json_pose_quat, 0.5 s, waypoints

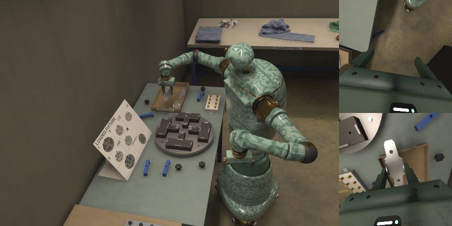R 446 -415 983, -1 -1 -100, 85 -53 0, 45. L 341 451 1045, 0 0 -100, -94 34 0, 110. Base. Camera 809 1279 2126, -16 -78 -61, -96 27 -9
{"right": {"position": [0.446, -0.415, 0.983], "rotation": [0.004, 0.875, 0.484, -0.005], "gripper": 0.045}, "left": {"position": [0.341, 0.451, 1.045], "rotation": [0.002, -0.573, 0.820, 0.000], "gripper": 0.110}, "base": [0.000, 0.000, 0.000]}

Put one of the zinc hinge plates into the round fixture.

{"right": {"position": [0.496, -0.255, 0.995], "rotation": [0.000, 0.869, 0.495, -0.006], "gripper": 0.035}}
